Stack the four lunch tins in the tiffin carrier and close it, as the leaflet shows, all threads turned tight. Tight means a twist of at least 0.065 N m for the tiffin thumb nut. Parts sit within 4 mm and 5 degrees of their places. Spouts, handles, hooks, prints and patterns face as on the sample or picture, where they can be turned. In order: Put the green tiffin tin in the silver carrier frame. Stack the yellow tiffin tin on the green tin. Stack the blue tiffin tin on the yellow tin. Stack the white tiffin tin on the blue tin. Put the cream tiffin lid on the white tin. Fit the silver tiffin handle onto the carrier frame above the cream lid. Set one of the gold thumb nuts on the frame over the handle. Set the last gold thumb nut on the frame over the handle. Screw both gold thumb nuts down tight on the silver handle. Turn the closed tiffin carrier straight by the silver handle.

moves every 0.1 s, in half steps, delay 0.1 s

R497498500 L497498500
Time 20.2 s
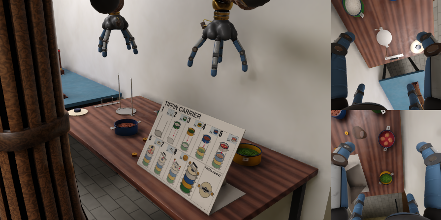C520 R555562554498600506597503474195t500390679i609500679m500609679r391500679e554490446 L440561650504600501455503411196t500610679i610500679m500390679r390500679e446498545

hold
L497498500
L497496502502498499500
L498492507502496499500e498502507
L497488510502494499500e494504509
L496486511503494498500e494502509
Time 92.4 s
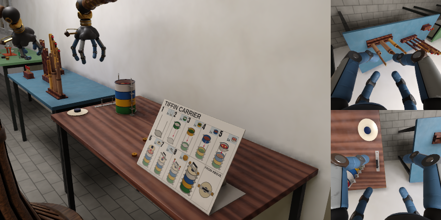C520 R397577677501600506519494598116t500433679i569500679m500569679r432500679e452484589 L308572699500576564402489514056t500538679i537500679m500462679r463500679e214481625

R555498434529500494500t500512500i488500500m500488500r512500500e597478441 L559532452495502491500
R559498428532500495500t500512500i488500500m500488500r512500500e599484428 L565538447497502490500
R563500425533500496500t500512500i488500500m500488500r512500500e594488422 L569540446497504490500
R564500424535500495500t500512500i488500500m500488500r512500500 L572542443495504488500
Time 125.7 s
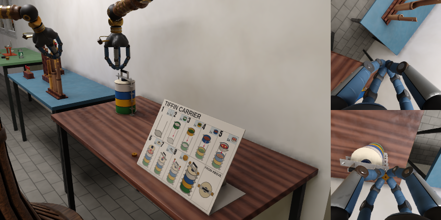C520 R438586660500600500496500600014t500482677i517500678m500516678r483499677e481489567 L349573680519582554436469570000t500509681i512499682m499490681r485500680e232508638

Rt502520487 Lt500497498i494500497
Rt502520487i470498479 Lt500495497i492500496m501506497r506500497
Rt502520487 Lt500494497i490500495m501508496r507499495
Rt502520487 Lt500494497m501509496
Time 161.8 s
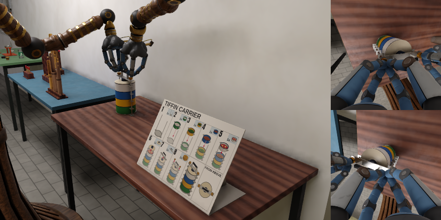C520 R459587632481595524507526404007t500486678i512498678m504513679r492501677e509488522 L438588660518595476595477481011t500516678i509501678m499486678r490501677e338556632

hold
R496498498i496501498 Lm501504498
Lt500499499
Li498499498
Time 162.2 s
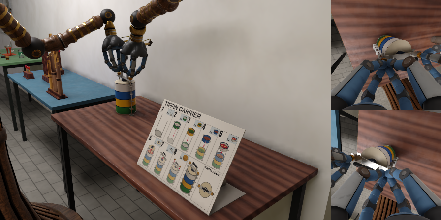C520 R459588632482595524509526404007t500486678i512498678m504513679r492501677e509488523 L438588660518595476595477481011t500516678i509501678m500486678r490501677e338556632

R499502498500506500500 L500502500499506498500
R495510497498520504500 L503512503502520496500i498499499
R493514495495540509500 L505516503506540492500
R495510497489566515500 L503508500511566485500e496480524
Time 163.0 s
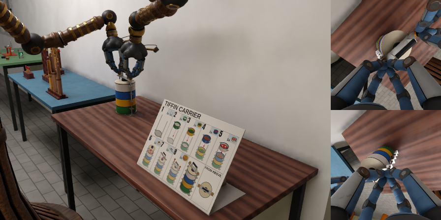C520 R459589631484595525438510422006t500485678i511497678m504511678r491501677e508493521 L439589661517595475552470420011t500516678i506501676m498486678r489501677e336552637

R496508501483592527500 L502506496515592474500r502498499
R494506502483592527500 L501506494515594474500
R493506501482592525500e493532498 L501506494515594474500
R494506499483592524500 L501506494514592476500e491480523
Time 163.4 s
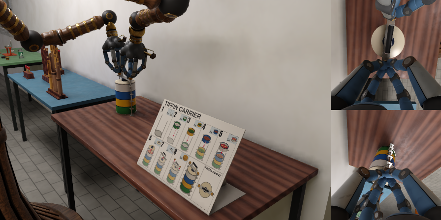C520 R459589631483595525403488480007t500485678i510497677m504512678r491501677e508500518 L439589661517595475482478404011t500516678i507501677m498486678r489501677e333549641

R494506499483592524500t500501499i499502500 L501504494514592476500
R494506499483594527500 L501504494515594474500
R496506498483594527500i500503500e489538493 L499504493516594476500
R494506499485592526500 L499504493516592476500i498499499
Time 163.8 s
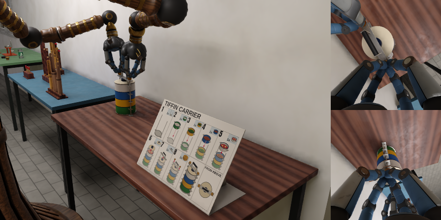C520 R459589631483595525423471557008t500485678i509497676m504512678r491501677e506508516 L439590661517595475417500445011t500516678i508500677m499486679r490501677e330544647

R493506501485592526500t500501499 L501504494515592474500m502505498e492478519
R494506499485592526500 L499504496515594474500
R494504499484592524500i501503500e486536499 L499504496515594474500
R496504498482592525500 L499504496515592477500t500497499i496500498m502508496r505499498
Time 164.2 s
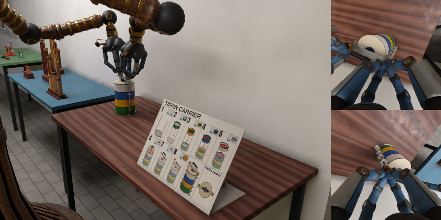C520 R459589631483595526483472594009t500484677i510498677m504513678r491501677e503516514 L439590661517595475403521512011t500516678i507500677m499486679r489501677e328540651

R496502501485592526500t500504499i497503499m499493497r505500498e482540500 L498504494516592476500t500494498i492500496m502512494r509499496
R497502503485594526500t500510496i488502495m498486493r512500494 L498504494515592474500t500496498i495500497m501509495r507498497
R494500502485594526500t500514493i484502491m498481489r516500490e480540501 L498506494515594474500t500500499i500499500m501504498r503498499
R494500499484592524500t500512494i484502491r515500491 L497506497516594476500m502503498
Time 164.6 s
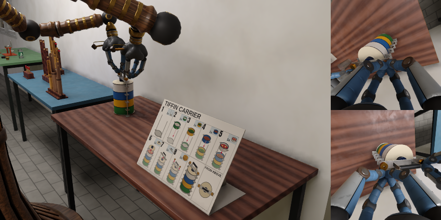C520 R459590631482595526545485588005t500486677i510498677m503512678r492501677e501522513 L439589661517595475432530567009t500515677i506500676m499487678r489501678e326537653

R497498500484592524500m498482489 L497506497516592476500i500500501m502503498e499478514
R499500498483592524500t500511494i484502491 L497506497517592476500t500499500i501501501
R499500498483592524500m497481489e476540502 L497504497515592474500
R499500498483592524500t500512494r515499491 L497504497515592474500r505499497
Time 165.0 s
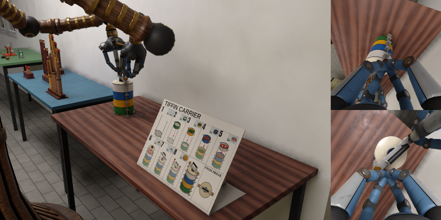C520 R459590631483595525592507538004t500487677i509498677m503511678r493501677e496531512 L439590661517595475497526596011t500516677i505499675m498485679r487501679e325532656

R499498498483592524500t500508496i489501493m497486492r510499494e471540503 L497504497517592476500m501504498e500482510
R499498498484592524500t500502499i498501499m497495498r501499499 L497504497516592476500
R497500500485590523500m497496498e469538507 L499504498518594475500
R497500500485588523500t500502499 L500504497515590474500
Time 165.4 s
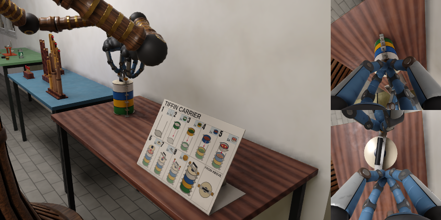C520 R459590631483595525591525468006t500486678i510498678m503512679r491501678e490540512 L439590661517595475564509577011t500516678i505500675m498485679r488500678e324529659

R499494498487570519500m497495497e476524509 L499498496512570480500i502501501
R499488498490544510500r502499499 L497492497508546488500
R499486498498510501500 L499488498503512497500
R497488500505478493500 L499488498497478505500e507494502
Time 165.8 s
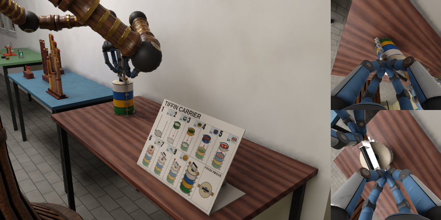C520 R459588631483595525566530431007t500486679i510499678m501513679r491500678e485546513 L439589660517595474591495541011t500516678i507500676m499486679r489500678e324526660

R499492498510446484500 L499490498490446513500e507500499
R499496498515420477500 L499494498485420520500r503499499e508510494
R499498498516410476500 L497500497484410524500
R500498497516408476500e531456503 L499500498485408526500
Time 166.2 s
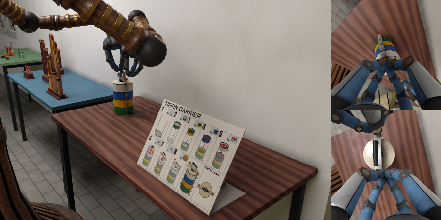C520 R459587632484595526595522479007t500486679i510499678m501513679r491500678e490539513 L439588660518595475556512582011t500516678i507500676m499486679r490500678e324528659

R500498497516408476500 L499498498484408524500
R500498497516408476500e527456504 L499498498484410524500i499500500m501504498e511512491
R499498498516408476500 L499500498484410524500
R499498498515410477500e522460508 L500498497484408524500
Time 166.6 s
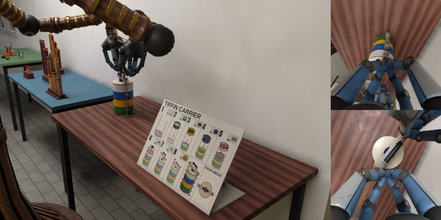C520 R459587631483595526588502548007t500486679i510499678m501513679r491500678e497530512 L439587661518595475487528595011t500516678i507500677m500486679r490500678e325531657

R499498498515410477500 L499500496485408526500
R499498498516408476500e520460509 L499498498485410526500e512512490
R499498498516408476500m499495497 L499500498484410524500
R499498498516408476500e516462510 L497498500484408524500m501505498
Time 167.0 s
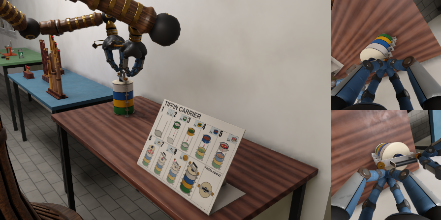C520 R459587631483595526535482592007t500486679i510499678m501513679r491500678e501521513 L439588660517595475425529559011t500516678i507500677m500486679r490500678e326535654

R497498500516408476500 L497498497484408524500
R499498498516410476500e512464511 L499498498484408524500e514512486
R499498498516410476500 L499500498484410524500
R499498498516408476500e510466512 L499500498484410524500
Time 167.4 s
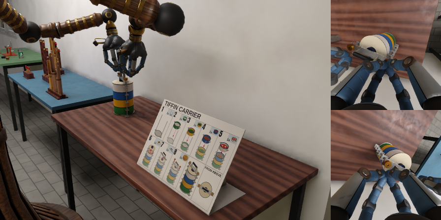C520 R459587631483595526465470589007t500486679i510499678m501513679r491500678e504513515 L439587660517595474402516493011t500516678i507500677m500486679r490500678e328539651

R499498498516408476500 L499500498484408524500
R497498500516408476500e509468514 L497498500485408526500e515512487
R496498498518408475500 L497498497485410526500
R497498497518410475500e506468513 L499498498484410524500
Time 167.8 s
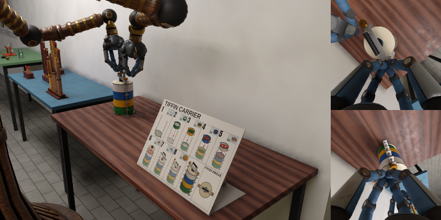C520 R459587632482595525417472548007t500486679i510499678m501513679r491500678e506507516 L439588660517595475423496436011t500516678i507500677m500486679r490500678e330543648

R499498498516410476500 L499498498484408524500
R499498498515408474500 L497498497484408524500
R499498498515408474500e503474513 L499500498485408523500e513514484
R499498498516410476500 L499500498485408526500
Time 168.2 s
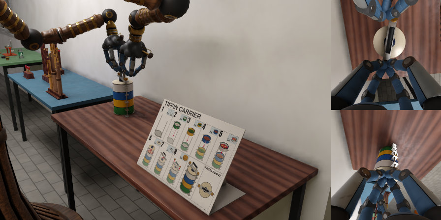C520 R459587631483595525403488479007t500486679i510499678m501513679r491500678e508501518 L439588660517595474484476404011t500516678i507500677m500486679r490500678e332547643

R497498500516410476500e502478512 L499498498485410526500
R497498500516408476500 L497498497484410524500
R499498498516408476500e502476512 L499498498485408523500
R499498498518408475500 L499500498486408524500
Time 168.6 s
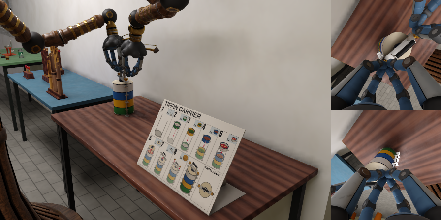C520 R459587631483595525446512416007t500486679i510499678m501513679r491500678e509493520 L439588660517595474561469427011t500516678i507500677m500486679r490500678e336552638

R497498500518408475500e500478513 L497498500485410526500e517508486
R497500497513422479500 L497500497487422521500
R499500498509446485500 L499502498491444515500
R499502498506468492500 L499502498495468507500
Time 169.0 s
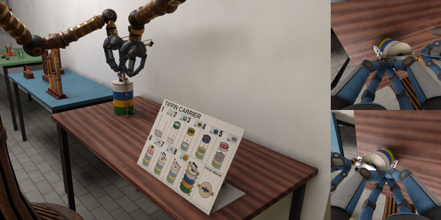C520 R459587631483595525503526403007t500486679i510499678m501513679r491500678e509489521 L439588660517595474594477475011t500516678i507500677m500486679r490500678e338554634

L497500500497488503500
hold
hold
R497498500
R491500495500500497500 L499500498501500502500
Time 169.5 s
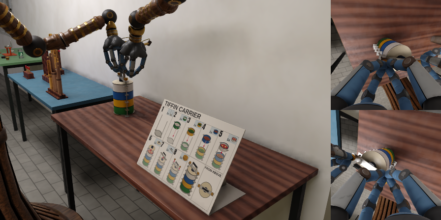C520 R459588631483595526508527404007t500486679i510499678m501513679r491500678e509490521 L439588660517595474596477481011t500516678i507500677m500486679r490500678e339554634

R473508480504500492500 L501508494498502507500
R463512471503514495500 L502512493497514505500
R475508479496550508500e499524493 L501506494502548493500i499499500e507476521
R489504493489580522500r502499499e495538491 L499506496509580480500e487470534
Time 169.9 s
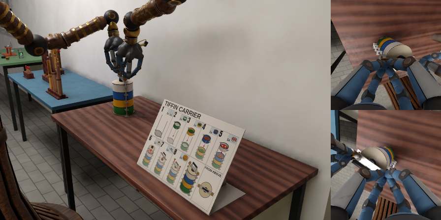C520 R454589627488595528500528404007t500486679i510499678m502512679r491500678e509491519 L440589660513595472594479472011t500516678i507501676m499486679r490500678e341551636

R496504501489594527500e492550491 L499506498511594473500e467454558
R497502503487596529500i497501499m497496498 L498504501511596470500e459436576
R496500501487596529500 L496506501510596471500e460420577
R497500503489596527500i497501498 L496506498510596471500e467410574
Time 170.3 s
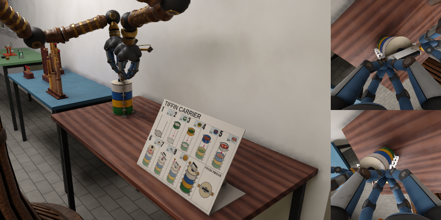C520 R454590627488595528441516420007t500486679i511499678m503513679r491500678e508499517 L440589659512595472557471423011t500516678i506500676m499486679r489500678e335543646

R496498501492572522500 L496506498508572478500e481430552
R497500500496532511500 L495504497501532489500
Li500499500m501504498
hold
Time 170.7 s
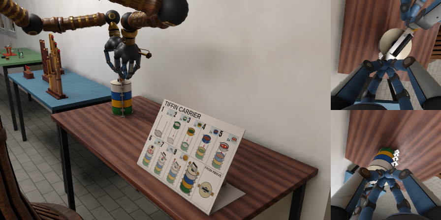C520 R454590627487595528409500459007t500486679i511498678m502512678r491500678e507507514 L440589660512595472508471405011t500516678i507500677m499486679r489500678e329530657

hold
R497492500 L497496497
R493484498500500497500 L500490497500500503500
R474488488502502490500m498496498 L506492498499502508500
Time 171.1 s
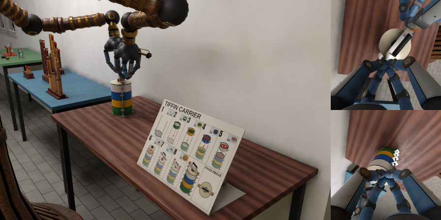C520 R453589628488595528409500458007t500486679i511499678m501512679r491500678e507506515 L440589660512595471508470405011t500516678i507500677m499486679r490500678e329529657

R455498480504502486500 L510498497496504514500
R463506484502502490500 L509506495
R486512493500508497500 L503510497498506501500e517488502
R497510500497538513500 L499510498503538487500e505480509
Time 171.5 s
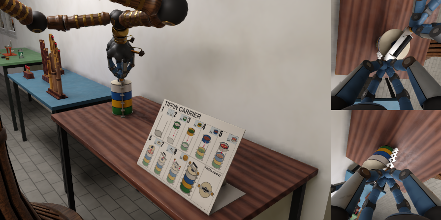C520 R447589625495595530408508460006t500486679i510499678m501512678r491499678e506507516 L441589659505595469508469405010t500516678i507501677m499487678r490501678e336525658

R500508500496572524500 L497508497504572476500e505482509
R500506500494588528500i498501499 L499506496503588472500e504490505
R497506500496592529500 L499506496504592471500
R497506500496592529500m499497498 L499506496504592471500
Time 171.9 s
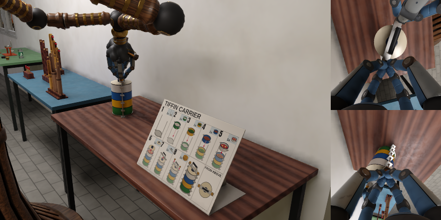C520 R448589625495595530401491512007t500486679i509498677m500512678r490499678e502520512 L441589660505595470454475415010t500516678i507501677m499487678r489501678e335522660

R496504498496592529500i500502500 L498506494504592471500e507492502
R496504498494582528500t500503498 L498506494504584473500i499500499m501503498
R497506500496548517500 L499504496503550485500
R497506500499516506500
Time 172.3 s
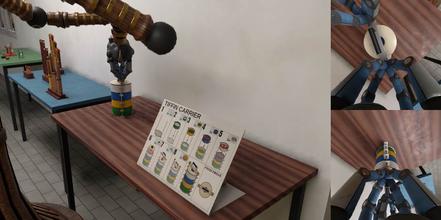C520 R447589625495595530427476564007t500486679i509498676m500513678r490499678e496531510 L441590660505595470412490454011t500516678i508501677m499487678r490501678e335521660

R497504500
Ri501502501
R498504501500500500500t500502499
R497500500 L499500496499502498500
R497494500e504492507 L499494496
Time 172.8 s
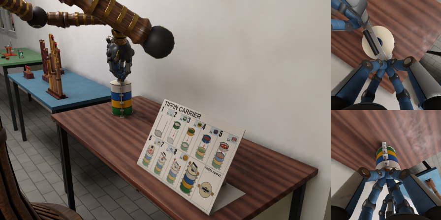C520 R448589625495595530433474569008t500485678i509499676m500513678r490499678e495533510 L441590660505595470408492460011t500516678i508501677m499486678r490501678e335521660

R497490500 L498490494500500500500i499499500
R495492497502500499500 L501492492
R492500494 L502498490500500503500
R495508494 L502506493t500496498i494500497m501508496r509499495
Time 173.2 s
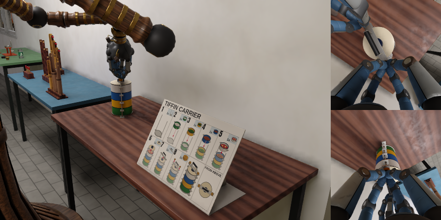C520 R447588625495595531432474569008t500485679i510499677m500513678r490499678e496532510 L442589659504595470408492461011t500516678i508501677m499486678r488500679e336520660

R499510496498514504500 L500512497501514494500t500491495i488500492m501515491r515499490
R499508498497550515500t500504498i498501498m499494497r504500497 L497510497502550483500i488500492r515499490e506496501
R497506500498580525500t500508496i491501495m499487493r511500494 L496506495502580475500t500498499i497499498m500505498r506498497e507492502
R497506500496590529500t500512494i485501491m499481489r517500490 L499506496503590472500t500501500i501500500m500501499r502498499
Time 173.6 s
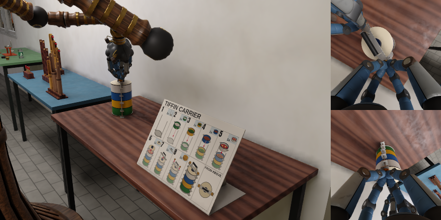C520 R447589624496595531454471584007t500486678i510500677m500513678r491500678e491540508 L442589659504595470401499485007t500515677i506501676m500488677r490501677e336519661

R497506503496592529500i485501491 L499504496503592472500
R495504504496592529500i485501492m500482490e442564502 L497504497504592471500m500502499e507492502
R495504504497592528500t500512494m500482490 L496504495504592471500
R495504504498574523500 L496504495502574477500
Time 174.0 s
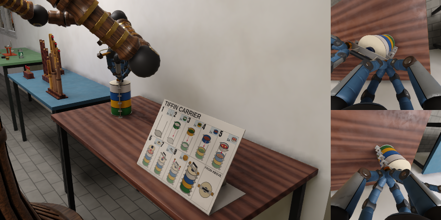C520 R447589624495595530524472593005t500487678i509499677m500511678r492499678e478554507 L442590659504595470416520551011t500517678i508501676m500486678r490501678e336518661

R496502501500538513500i485501491m500482489 L498504494501540489500t500498500
Rm500481489
R497500500502502499500t500513493i484501491
R497500500 Li499499500
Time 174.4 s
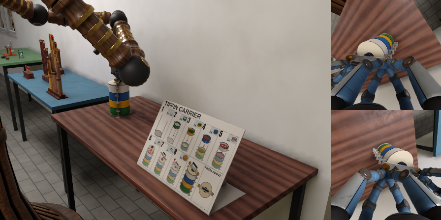C520 R447590624495595531549475584004t500487678i509499677m500511679r492499678e474557507 L442590659504595470434525571011t500516678i508501676m500486678r490501678e336518661

Lt500495497i493499497m500509496r508498496
Rt500512493i484500490 L497504497499502498500t500491495i487499493m500515492r514498492
R497494500 L497504497501530489500t500490494i485499491m500517490r516499490
R497488500t500508496i490500495m500487493r510500494e509490508 L497504497502568477500e504494502
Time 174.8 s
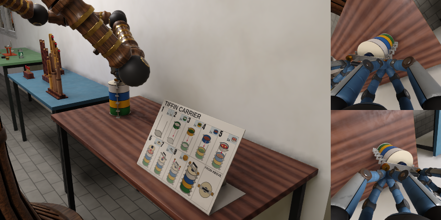C520 R447590624496595531549475584004t500488679i508500677m500511679r491500678e474557508 L442590659504595470436526573007t500515677i507501676m500488678r490501678e336518661

R487488497500500497500t500502499i498500499m500495498r503500499 L497504497504588473500
R471494493501502494500t500502498m499495497 L497504497504590471500i485499492m501516491
R464500491499502493500i498499498r503499498 L496504498504590471500e503498500
R476506493 L496504498504592471500
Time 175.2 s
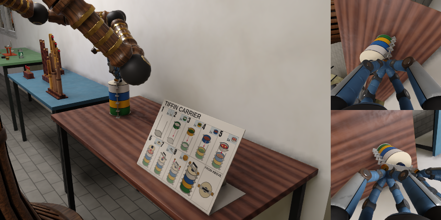C520 R444588623498595531548474583006t500486679i509500678m500512680r490500679e475557509 L442589658504595470489530595007t500514677i507501676m499488677r490501678e336517662

R492512496500504500500 L499506498504592471500t500495497i491499495m501511494r510499494e506496501
R500510500500534510500 L500506500504592471500t500498500i496499499m501506497r505499498
R498508501501570523500t500505498i495500498m499492496r504499498e444544502 L500506500504592471500t500498499i496500498
R497506500501592530500t500510495i488500493m499485492r511500494e427552503 L499506498502568477500i496500498
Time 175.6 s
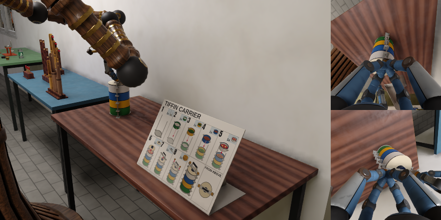C520 R441589623501595531564476573007t500486679i510499678m500512679r491500677e468562509 L442589658504595470565520573009t500515678i506500677m499487679r490501678e336515663

R497506500501600533500t500513493i483500490m500480488r516500490 L497506500500530490500
R496506501500604534500t500513493e420546509 Lt500500499i500501500m501504498r503499498
R497506500500606534500i484501490
R498504501501606533500e431532510 Lt500499500
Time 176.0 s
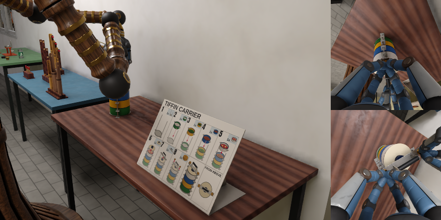C520 R441589623500595530600498508004t500487678i509499677m500511679r492500677e451572511 L442589658504595469581515557010t500516678i506500676m499487679r489501678e336515663

R498504501501606533500t500511494i486501492m500482490r514500492 Lt500499500m501504498
R499504498501578523500t500508496i490500495m500486493r509500496
R496504498500536510500t500509496i489500494m499485492r510500495
Rt500510495i487500493m499483491r511500494 L499504498
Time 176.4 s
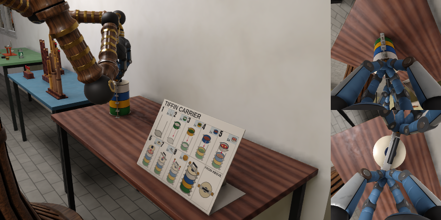C520 R441589623501595531583516447005t500487679i509500678m501512680r493500677e441576512 L442590658504595469581515557010t500516678i506500676m499486679r489501678e336515663

Rt500511494i486500492m499482490r512500493
Rt500512493i484500490m499481488r514499492
Ri483500490m499479488r515499491
R496500501t500513492i483500489m499479487 L500500497501502504500
R493494501500498500500t500508495i489500494m499486492r509500495 L499494496500502510500i501501500m500503497
